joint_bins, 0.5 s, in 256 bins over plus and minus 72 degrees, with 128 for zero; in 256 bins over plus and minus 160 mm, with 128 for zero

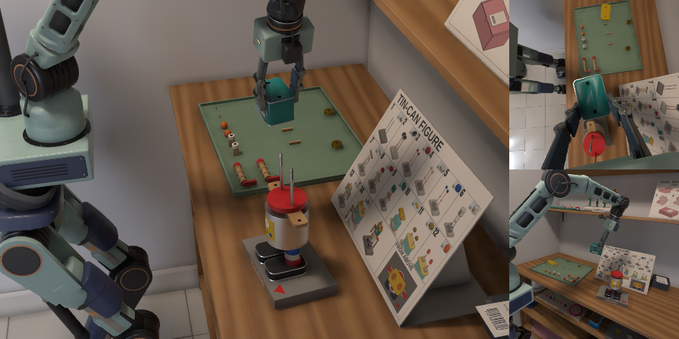R joints 48 33 21 67 4 92 -130, 487 -243 323, -2 31 -95, 98 18 4, 55. Torso joints 345. Base. Camera 222 -1551 1012, 14 83 -54, 98 -18 -4

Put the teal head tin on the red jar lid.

131 151 121 82 117 149 118 84 128 128 128 128
